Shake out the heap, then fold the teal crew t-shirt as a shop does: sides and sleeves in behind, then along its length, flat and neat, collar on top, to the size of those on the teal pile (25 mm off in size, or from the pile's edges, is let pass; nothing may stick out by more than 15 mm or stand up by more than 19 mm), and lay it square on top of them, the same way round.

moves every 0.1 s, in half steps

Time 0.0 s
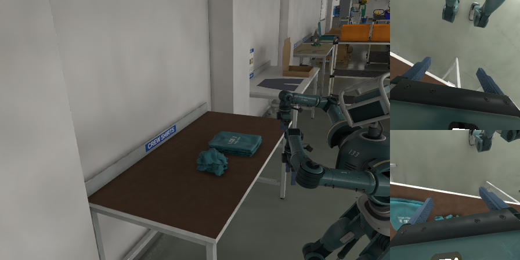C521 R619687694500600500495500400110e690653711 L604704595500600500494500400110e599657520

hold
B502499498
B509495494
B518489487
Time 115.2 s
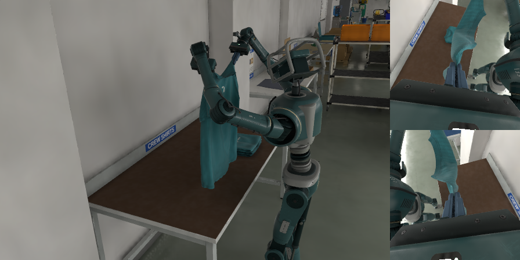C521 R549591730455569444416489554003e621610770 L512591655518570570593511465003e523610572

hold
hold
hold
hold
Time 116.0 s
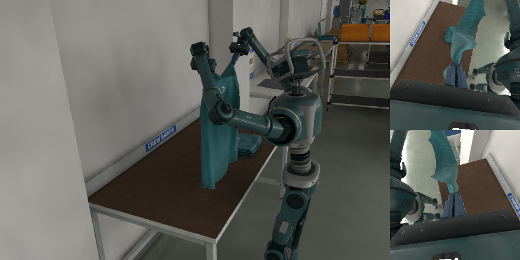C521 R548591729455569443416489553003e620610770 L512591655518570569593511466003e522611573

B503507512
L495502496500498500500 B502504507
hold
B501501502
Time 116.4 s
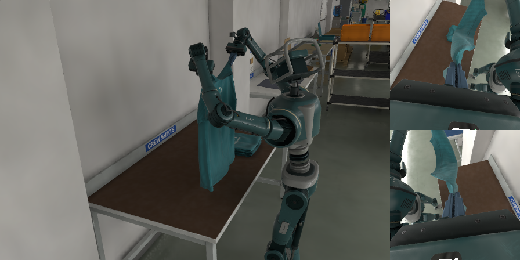C521 R544591725457570443415489551003e615610768 L509591650515570570594511469003e522611569

B501502504
L499500497 B501503506
B502504507
B503505508
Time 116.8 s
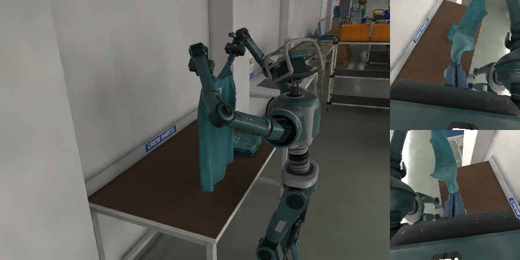C521 R542591724458569442414489550003e612610767 L508591648514570570595511470003e522611567

B503506509
B503506510
B503506512
B504507513
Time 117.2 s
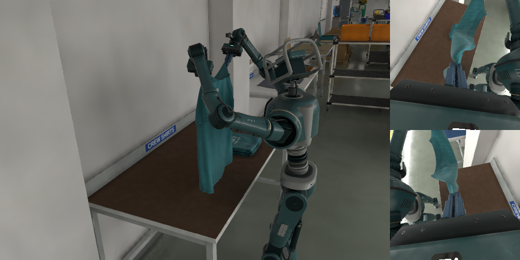C521 R537591720459569441413489547003e606610765 L506591643512570571596511473003e522611562

B504508514
B504509515
B504509516
B505509516
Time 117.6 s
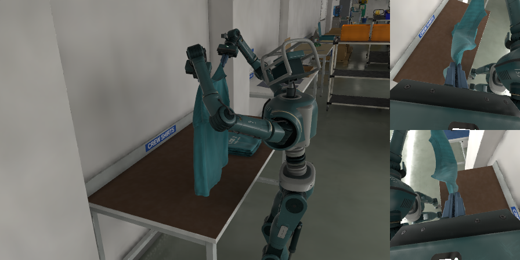C521 R531591713462569439411489543003e598610762 L503591635509570571597511477003e522611555

B505509516
B505510517
B505510517
B505510517
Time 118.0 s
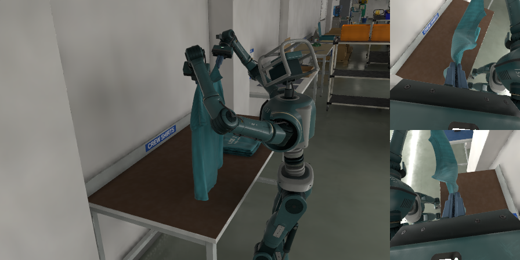C521 R524591706465569437409489539003e588610757 L500591626505570571598511482003e523611547

B505509517
B505509517
B505509517
B505510517
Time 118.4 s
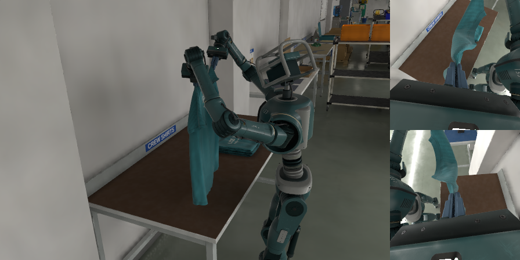C521 R517591698468569435407489534003e579610753 L498591617502570571599511487003e525611539

B504509516
B504509515
B504508514
B504508513
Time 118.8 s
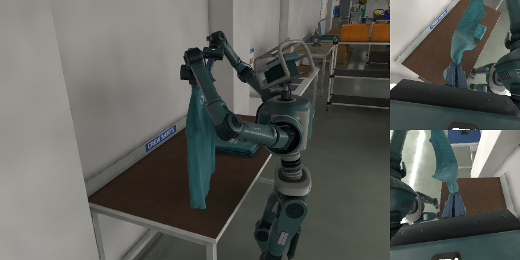C521 R512591690471569434405489530003e571610748 L496591608498570572599511492003e526611532

B504507512
B503506511
B503505510
B502505509
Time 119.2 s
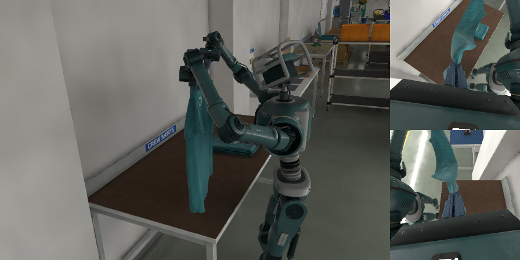C521 R508591685473569433404489527003e565610744 L494591603496570571599511495003e528611527

B502504508
B502503506
B502503505
hold
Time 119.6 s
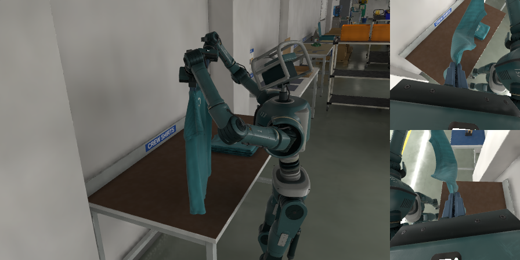C521 R506591681475569433404489525003e561610742 L494591599495570571599511497003e529611524

hold
hold
hold
hold
